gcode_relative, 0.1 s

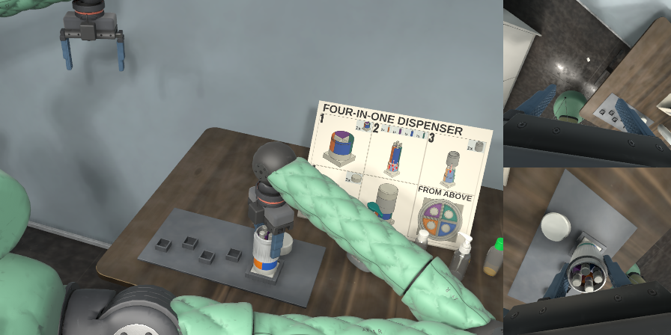R 447 -471 843, 1 0 -100, -91 -42 -1, 59. L 794 -74 1095, 0 0 -100, 0 -100 0, 110. Camera -445 -336 1661, 82 -8 -57, -6 -100 5

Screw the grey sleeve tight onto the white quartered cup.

T1 G91 G1 X0.0 Y0.0 Z0.0 A0.0 B0.0 C-11.0 S53.1
